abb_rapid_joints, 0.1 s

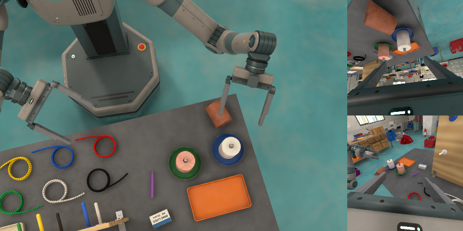R joints 48 24 -24 139 -121 87 40, 541 -17 275, 50 75 -43, 69 -64 -32, 128. L joints 23 38 35 114 -114 103 161, 584 517 193, 75 -31 -59, 39 92 0, 128. Torso joints 638. Camera 838 237 1356, -25 4 -97, 15 99 1
T_ROB_R: MoveAbsJ [47.8,23.6,-24.5,138.7,-120.5,87.4,39.8], vmax, fine, tool0;
T_ROB_R: g_MoveTo 128.0;
T_ROB_L: MoveAbsJ [22.5,38.4,34.6,114.1,-114.0,103.0,161.1], vmax, fine, tool0;
T_ROB_L: g_MoveTo 128.0;
Set_torso [637.6];

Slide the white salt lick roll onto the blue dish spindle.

Stop;
